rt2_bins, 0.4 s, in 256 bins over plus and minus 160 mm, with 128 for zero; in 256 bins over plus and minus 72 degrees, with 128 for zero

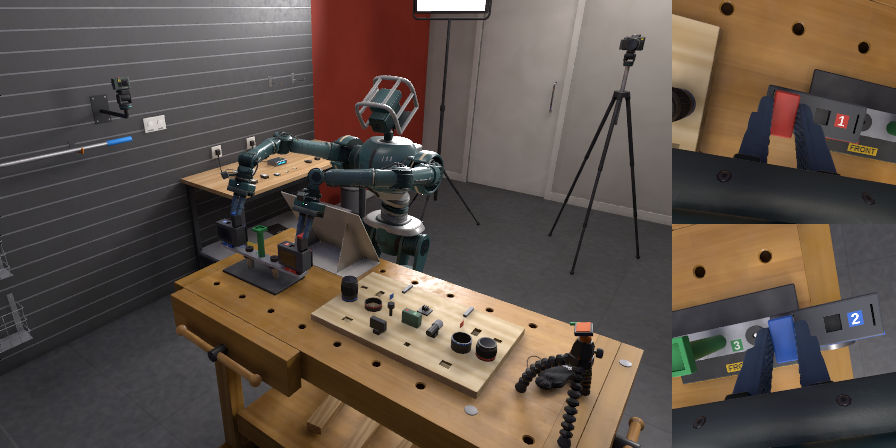R 671 -271 244, 40 2 -92, 5 -100 0, 20. L 652 79 244, 40 3 -92, 6 -100 0, 20. Base. Camera 1749 1197 969, -69 -60 -40, -66 76 -1

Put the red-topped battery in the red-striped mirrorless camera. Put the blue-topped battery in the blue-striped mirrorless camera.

0 129 128 127 128 128 128 255 128 128 128 128 128 128 255 128 128 128
